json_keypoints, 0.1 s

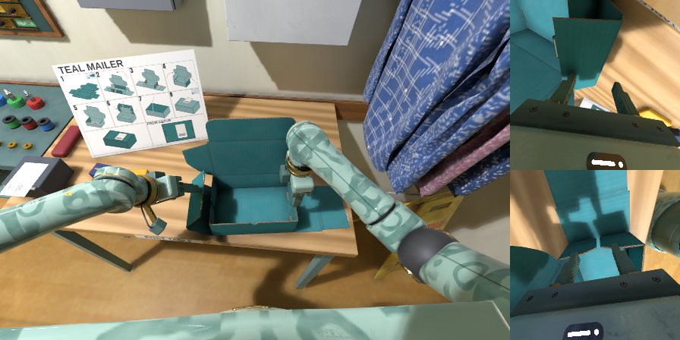R 433 -128 886, 1 -1 -100, -100 -2 -1, 59. L 436 175 904, 44 -35 -83, -2 92 -40, 66. Base. Camera 109 -3 1456, 58 -3 -81, -5 -100 0
{"right": {"points": [431.9, -126.2, 1006.3, 472.7, -126.6, 886.7, 393.5, -128.4, 885.9]}, "left": {"points": [383.1, 217.8, 1003.1, 435.0, 214.7, 886.7, 436.5, 136.1, 921.1]}, "base": [0.0, 0.0, 0.000]}

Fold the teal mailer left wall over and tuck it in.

{"right": {"points": [431.8, -126.0, 998.1, 471.5, -126.3, 878.0, 391.3, -128.6, 878.3]}, "left": {"points": [384.2, 217.5, 1002.2, 435.8, 214.5, 885.7, 437.3, 135.7, 920.1]}, "base": [0.1, 0.1, 0.000]}
